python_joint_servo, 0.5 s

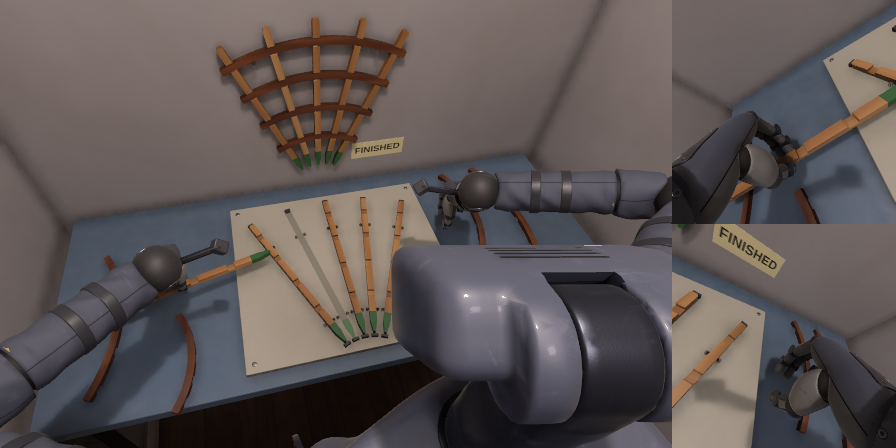R joints 97 68 -113 118 46 -72 94, 514 -345 57, 1 1 -100, 86 -51 0, 24, tips 15 28 124, 24 66 125, 6 66 125, -9 41 66, -21 39 60. L joints 87 57 -101 110 48 -63 72, 565 253 56, 0 0 -100, -100 -9 0, 9, tips 15 -34 125, 24 -59 126, 6 -59 125, -10 -42 56, -22 -41 51. Torso joints 640. Base. Camera 15 158 796, 59 -27 -76, -39 -92 2
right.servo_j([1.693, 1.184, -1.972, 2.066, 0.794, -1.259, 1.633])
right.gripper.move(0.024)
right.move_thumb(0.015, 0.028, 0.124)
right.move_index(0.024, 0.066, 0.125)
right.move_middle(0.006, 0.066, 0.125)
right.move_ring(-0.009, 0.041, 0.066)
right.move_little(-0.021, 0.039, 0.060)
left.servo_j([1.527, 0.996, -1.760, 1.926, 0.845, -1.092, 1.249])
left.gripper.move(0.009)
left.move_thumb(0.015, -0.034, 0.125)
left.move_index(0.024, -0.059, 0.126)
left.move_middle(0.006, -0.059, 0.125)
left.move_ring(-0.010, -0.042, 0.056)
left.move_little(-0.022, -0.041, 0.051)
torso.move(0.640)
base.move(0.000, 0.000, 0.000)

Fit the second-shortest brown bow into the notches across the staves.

right.servo_j([1.659, 1.035, -1.936, 1.737, 1.024, -1.629, 2.161])
right.move_thumb(0.015, 0.027, 0.125)
left.servo_j([1.572, 0.815, -1.808, 1.851, 1.156, -0.772, 0.593])
left.gripper.move(0.000)
left.move_thumb(0.016, -0.046, 0.121)
left.move_index(0.023, -0.054, 0.124)
left.move_middle(0.005, -0.053, 0.123)
torso.move(0.639)
